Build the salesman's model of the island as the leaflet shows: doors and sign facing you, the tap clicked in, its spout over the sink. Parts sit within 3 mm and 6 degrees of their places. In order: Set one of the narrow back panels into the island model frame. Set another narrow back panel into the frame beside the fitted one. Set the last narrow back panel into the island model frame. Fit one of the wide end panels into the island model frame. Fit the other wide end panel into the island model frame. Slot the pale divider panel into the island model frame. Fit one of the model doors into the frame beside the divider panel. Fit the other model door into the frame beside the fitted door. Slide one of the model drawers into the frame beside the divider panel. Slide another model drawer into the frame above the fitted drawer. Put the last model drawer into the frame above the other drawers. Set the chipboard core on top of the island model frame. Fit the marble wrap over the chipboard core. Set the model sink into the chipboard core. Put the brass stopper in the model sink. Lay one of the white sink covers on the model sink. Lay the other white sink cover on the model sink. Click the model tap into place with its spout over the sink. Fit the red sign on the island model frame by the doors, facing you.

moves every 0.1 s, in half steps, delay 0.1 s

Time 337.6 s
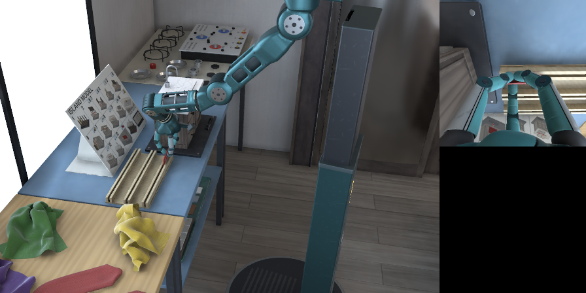C533 R451770657500600499435499424005t500493653i509505652m488507652e501690632

Rm513493493
Ri488493493
hold
hold
R500480500
R501458499
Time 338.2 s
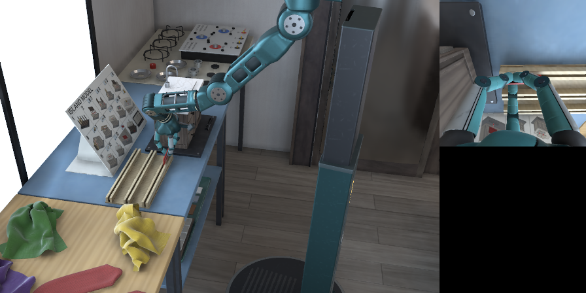C533 R451770657500600499435499424001t500493651i506504651m489506651e501690632

R509446494
R518442490501498501500
R524442487500488503500
R526444486497478503500
R524448487499468501500
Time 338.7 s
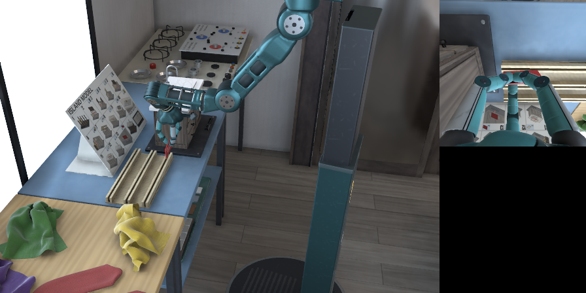C533 R455755655498600499440498420001t500493651i506504651m489506651e512698630

R520454489499464501500
R520454489499462501500
R524452490500462503500
R527450493500462503500
R531448500497464503500
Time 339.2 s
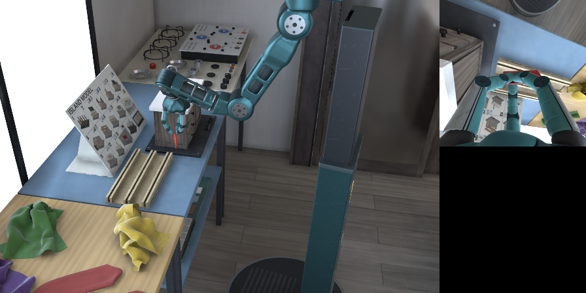C533 R460742652496600497467496406001t500493651i506504651m489506651e519703627

R535450513496470501500
R539456526496476501500
R545466545496488504500
R549476561496500504500
R545488565497512503500
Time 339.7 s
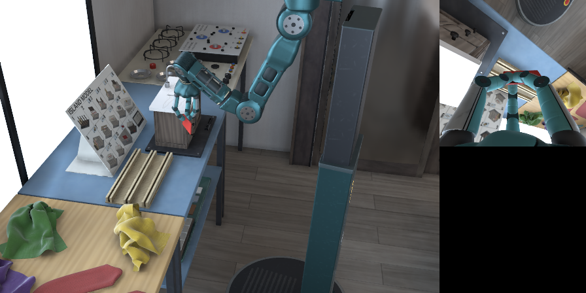C533 R470730657494600493491493401001t500493651i506504651m489506651e527706629

R539498562497518500500
R532500555497520500500
R528500551499520501500
R528500551500522503500
R531502554500524503500
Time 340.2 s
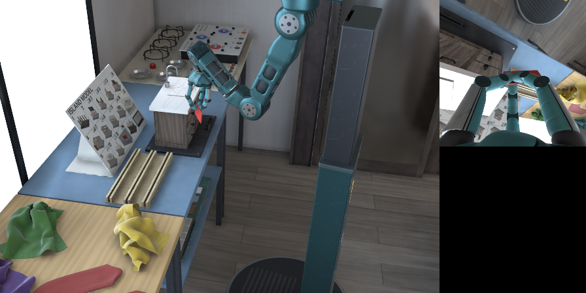C533 R481728674491599491476489403001t500493651i506504651m489506651e530706636

R531506557499530501500
R529512561499536501500
R524516558500538503500
R520520554500536503500
R518528555500530503500
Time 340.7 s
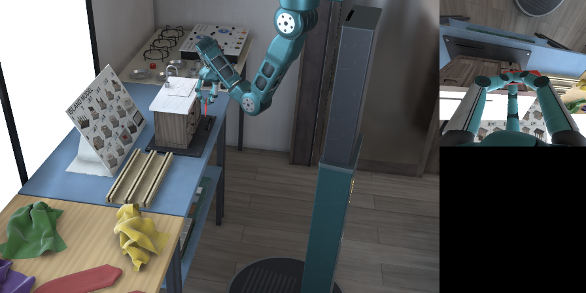C533 R489731691485599494446487417001t500493651i506504651m489506651e531705643

R515536561499524504500
R511552568499514504500
R508566576499506504500
R507574581500502506500
R504574581500500506500
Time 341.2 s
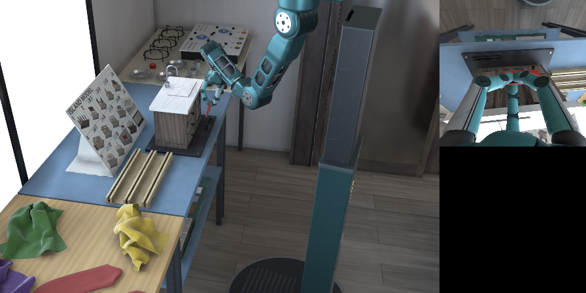C533 R492743707481598494435483426001t500493651i506504651m489506651e532703650

R502574576500500506500
R502570574501500504500
R503556559501500504500
R501538541
R500518520
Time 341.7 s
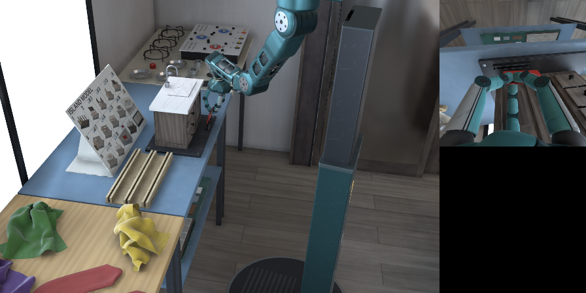C533 R493762727477597493435479427001t500493651i506504651m489506651e530696663

R500504506
R500500500501500501500
R499500499501500501500
hold
R500500500
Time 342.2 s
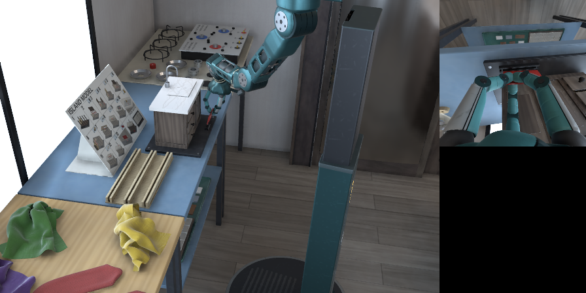C533 R493764730476597494436479426001t500493651i506504651m489506651e529694665

hold
hold
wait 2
R499504499
R497510500497498500500
R497512500
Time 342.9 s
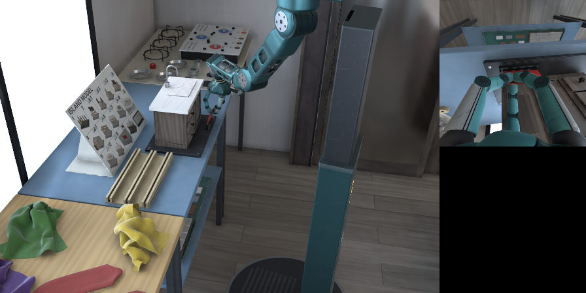C533 R493765730476597494436479426001t500493651i506504651m489506651e529694665

R497510500
R497506503499500501500
R499502504
R501502501503500500500
R501502499507500499500
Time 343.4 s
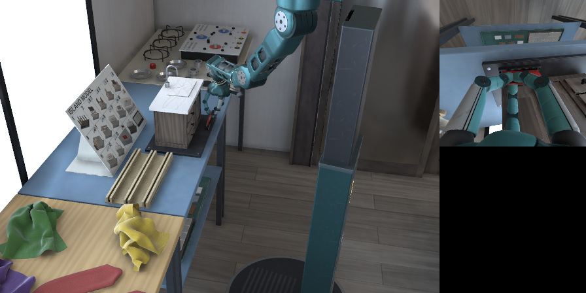C533 R492767730475597492436478426001t500493651i506504651m489506651e528693667

R499502496510500499500
R497502494511500497500
R496506496
R493506499
R490506501
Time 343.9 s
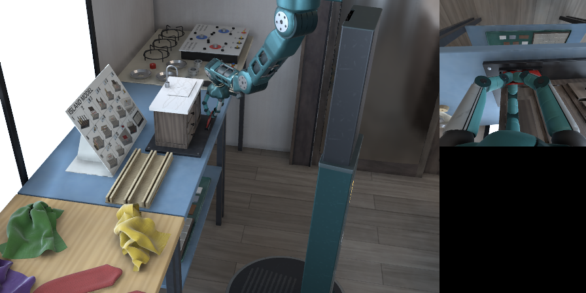C533 R492768730477597499436484425001t500493651i506504651m489506651e529695663

R490506501
hold
R497500500501500501500
hold
hold
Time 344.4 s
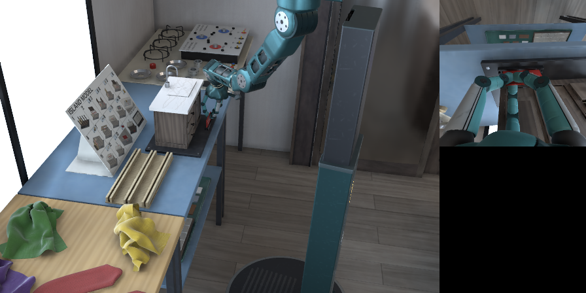C533 R490769730477597499436484425001t500493651i506504651m489507652e528695663

R497502500500500500500
Rt500504498i493496496m509495495
Rt500496500i501501499m503498498
Rt500491501i507504501m498501500
Rt500491501i507504501m498501500
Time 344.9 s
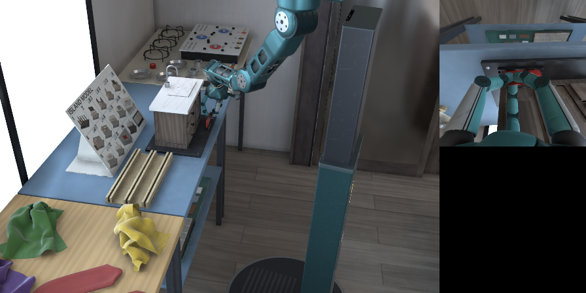C533 R490769730477597499436484424003t500492651i507504651m488507652e528695663

R500500500i507504502m497501501
hold
Rm499500500
Ri501500500
hold
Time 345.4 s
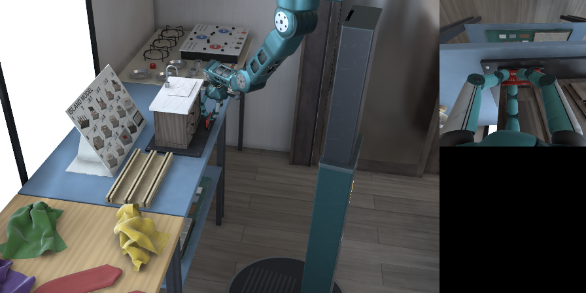C533 R490769730477597499436484425017t500484652i515508653m486508653e528695663

Ri499500500
R500498500
R503480500
R507462499t500497500i503502500m497502500
R517454497t500491500i508505500m492505500
R530452493t500489500i510506500m490506500
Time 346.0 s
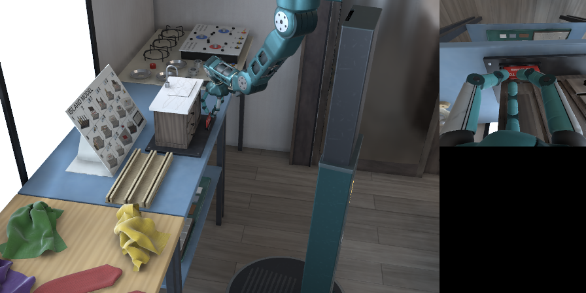C533 R491764730477597500436485425019t500482652i515509652m485509652e529696662

R542444492
R548440492
R542448492
R528464494
R514484497
